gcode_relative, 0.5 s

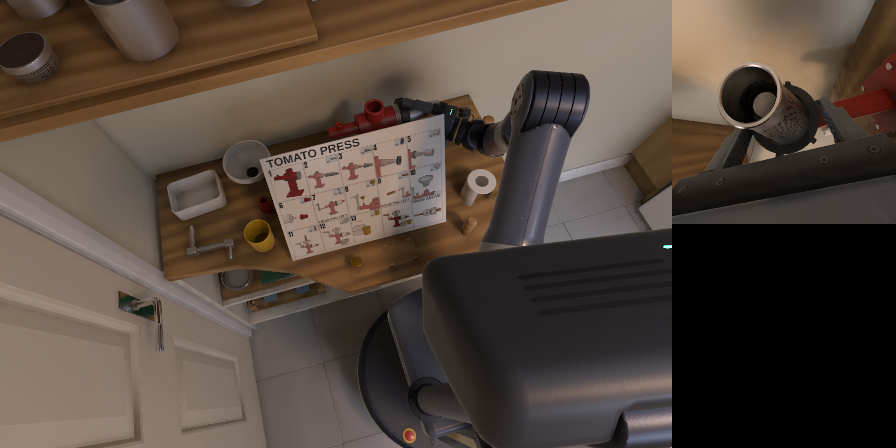R 587 -5 160, 61 79 0, 0 0 -100, 82. Base. Camera -21 281 974, 41 -4 -91, -25 -97 -7

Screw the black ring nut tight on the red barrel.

G91 G1 X0.6 Y1.6 Z1.9 A0.3 B34.1 C0.6 S72.6
